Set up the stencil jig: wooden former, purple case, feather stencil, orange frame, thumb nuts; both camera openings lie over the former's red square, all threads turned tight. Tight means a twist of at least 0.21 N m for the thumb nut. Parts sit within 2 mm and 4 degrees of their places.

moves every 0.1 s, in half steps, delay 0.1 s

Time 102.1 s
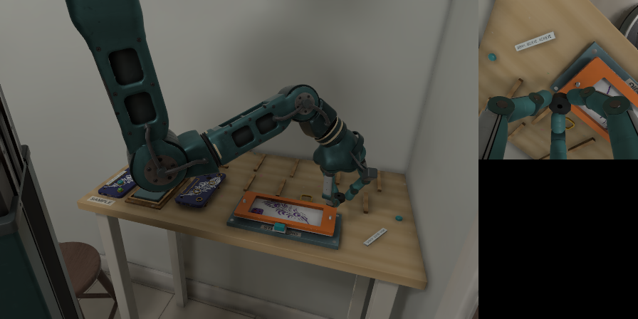C527 R551595398520597516403517517022t500482652i518510652m483510652e463558369

R489506492500490507500
hold
hold
R500502500
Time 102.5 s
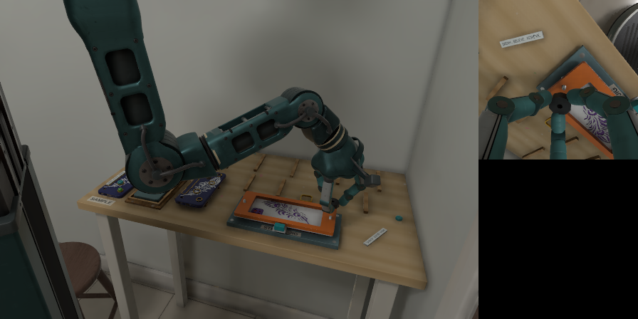C527 R547597395512598517401510508022t500482652i518510652m483510652e462559368

R502510501499500502500
R500518503495500504500
R500518503
R500516500
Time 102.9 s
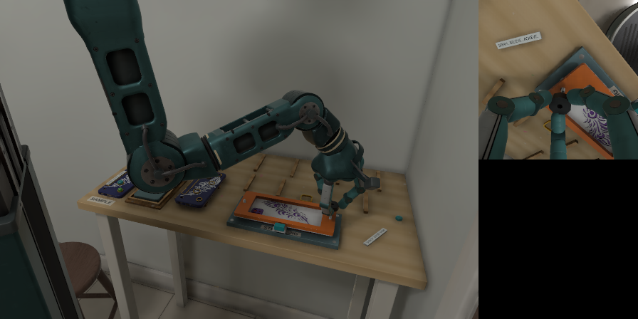C527 R547599395510598515401509507022t500482652i518510652m483510652e462558368

R501514498t500509496i487494494m513493493
R500512500i487494494
R500508500i487494494
R500506500i487494494m513493494
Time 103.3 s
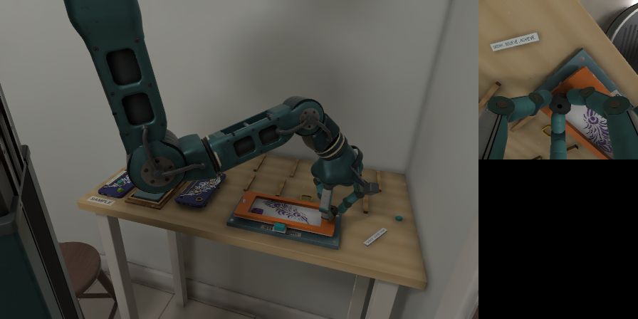C527 R547602395510598515401509507022t500482652i518510652m484509652e462558368

R500504500i487494494m513493494
R500506500i487494494m513493494
R500506500i487494494m513493494
Ri487494494
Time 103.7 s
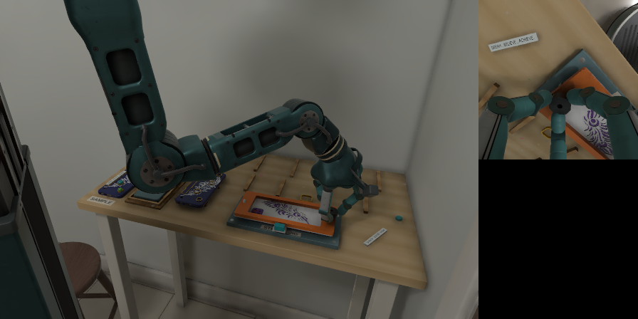C527 R547603395510598515401509507022t500482652i518510652m483510652e462559368

R500502500i487494494
Ri487494494m513493493
Ri487494494
Rt500506497i491497496m509495495
R500500500500504500500i491497497m509495496
R500500500500516500500i491497497
R500500500500530500500i491497497
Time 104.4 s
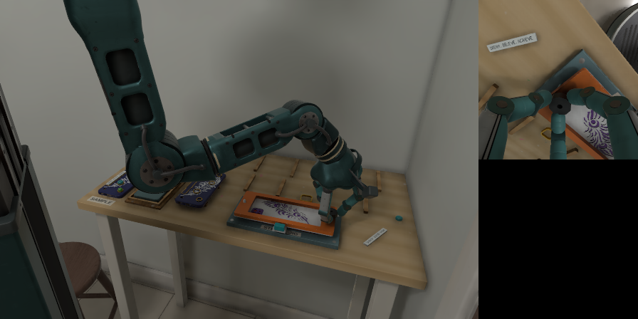C527 R547604395510598515401509508022t500482652i518510652m483510652e462559368

R500502500500538500500i491496496
R500500500500540500500i491497496
R499500502500540500500i490496495m511495495
R500500500499536502500t500506498i492497497m508496496
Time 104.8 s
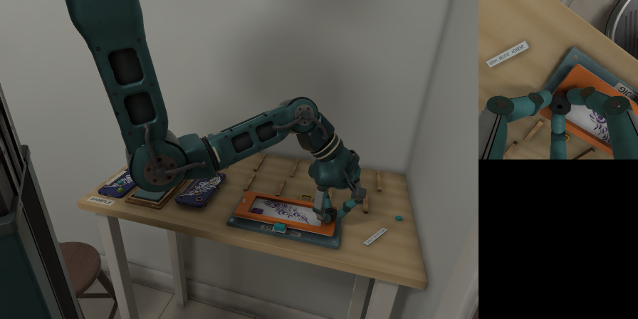C527 R547604395513598512406509532022t500482652i518510652m483510652e463558369

R499502502494524508500t500502499i497499499m503499499
R500506503490510517500t500499500i501500500m499500500
R500510503486502522500t500499500i501501500m499501500
R498510503487498521500t500498500i502501500m498501500
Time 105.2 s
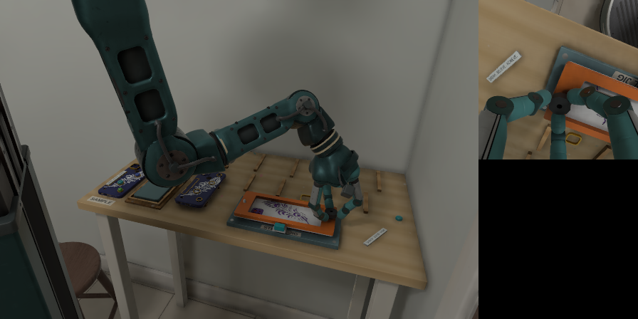C527 R547604395510599506412506548024t500481652i519511652m483510652e467558372

R492506507492498514500t500498500i502501500m498501500
R483502510t500494499i505503500m495503500
R476500512t500489499i508505500m492505500
R475500511500498500500t500491499i506504500
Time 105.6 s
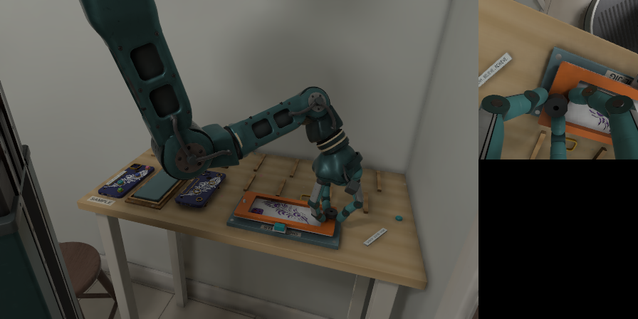C527 R546605396500600500412500547032t500475653i521512652m480512652e472556375

R476502500500488500500t500495499
R475502487500478500500t500501499
R473502483500472500500t500505498
R472500487500470500500t500507498
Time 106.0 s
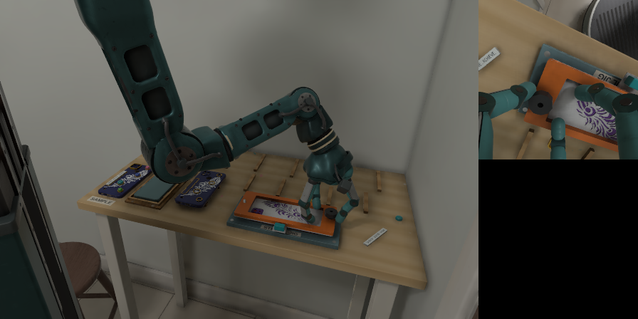C527 R541606396500600500408500540051t500461653i527516652m473516652e467557373

R472500494502470501500t500510498
R473500503502470501500t500512498
R479500512503468500500t500513498
R487498521501468498500t500512498
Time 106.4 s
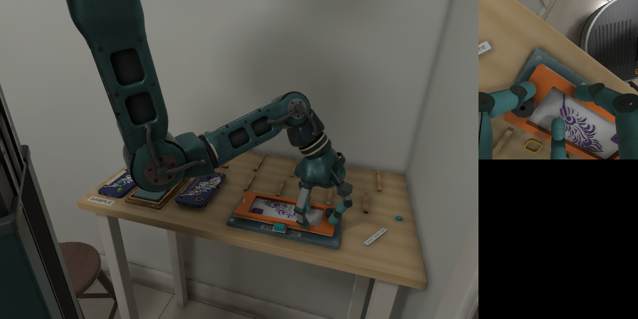C527 R537606393500600499403500524051t500461653i527516652m473516652e461559369

R495498524501480498500t500504500
R504500525
R512500521t500497501
R518500516t500495502
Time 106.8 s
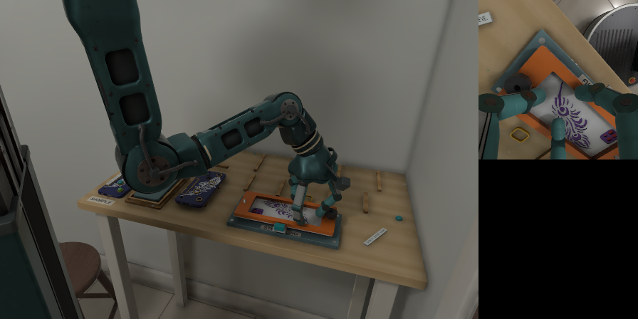C527 R534605397500600500400500507042t500475650i527516652m473516652e459559368

R522500511t500493502
R524500505t500491503
R528500496t500490503
R528502486t500488503
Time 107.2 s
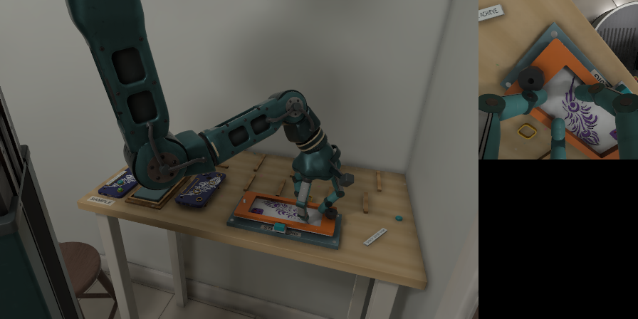C527 R537605401500600500400500507041t500476650i527516652m473516652e463558370

R522502477t500488503
R514502471t500490502
R504502464t500494501
R496500468
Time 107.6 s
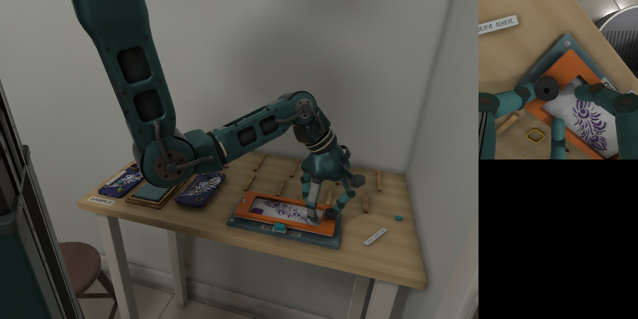C527 R542605399501600501400501506049t500465653i527516652m473516652e465558371

R487500473t500503500
R483500480t500505499
R478500486t500508499
R475502494t500510498
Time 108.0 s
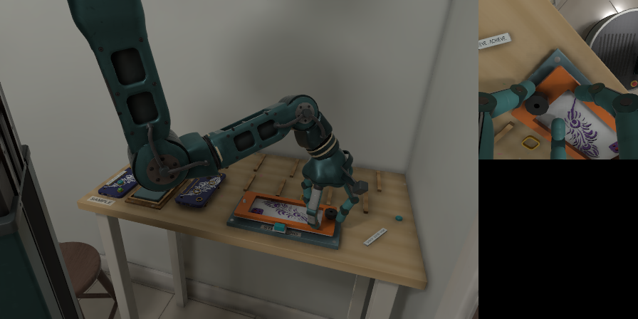C527 R541605393501600500400501507052t500459654i527516652m473516652e463558369

R474500501t500512498
R475500511t500513497
R476500522t500513497
R484500528t500508498
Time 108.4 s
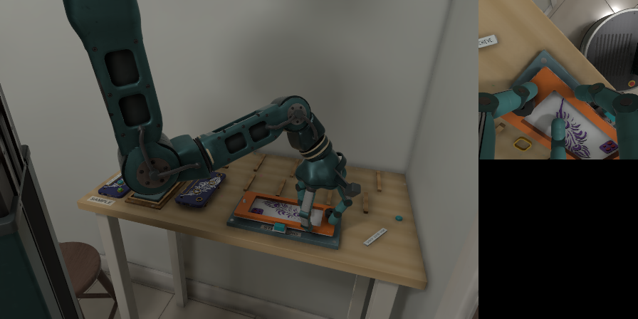C527 R536605392500600500400500508048t500466653i527516652m473516652e459559368

R494500528
R503500522t500499500
R511500518t500496501
R517500515t500493502
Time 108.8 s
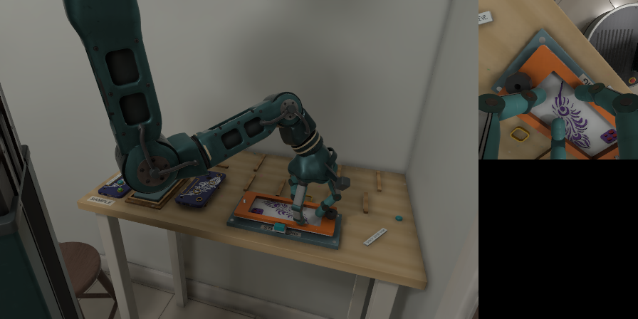C527 R534605398500600500400500507041t500475651i527516652m473516652e459559368

R522500511t500491502
R524502505t500490502
R528502496t500489503
R526502484t500489503
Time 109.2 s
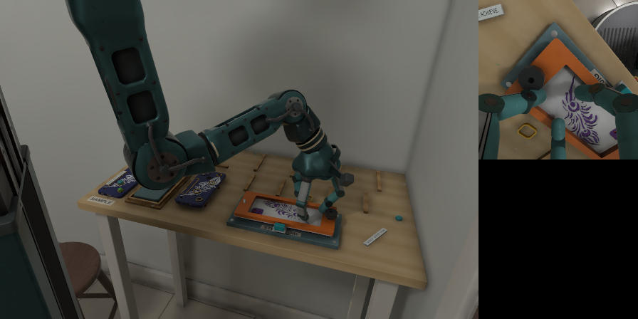C527 R537605401500600500400500507042t500474651i527516652m473516652e463558370

R522500477t500490503
R514500471
R506502475
Rt500501500
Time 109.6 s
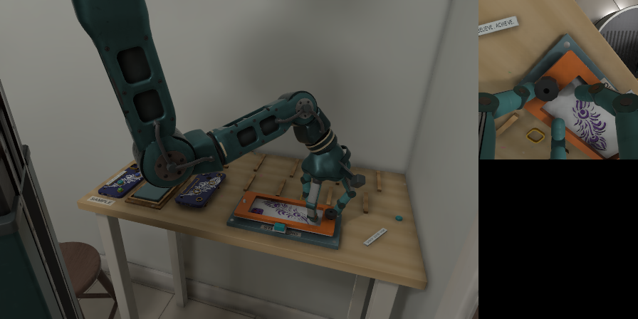C527 R542605399501600500400501506049t500464654i527516652m473516652e465558371

Rt500503499
Rt500505499
Rt500506498
R495500486t500508498
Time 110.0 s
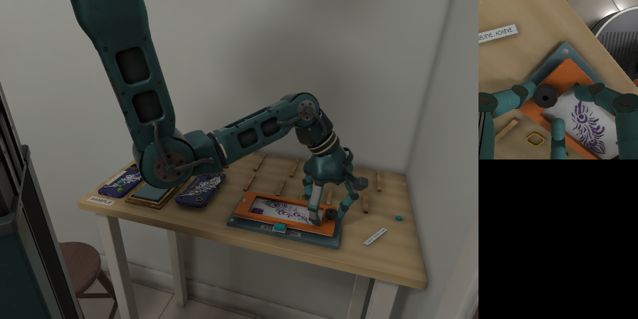C527 R542605397500600500400500507051t500461654i527516652m473516652e465558371

R491500479t500508498
R486500475t500509498
R480500480t500511497
R475500487t500512497
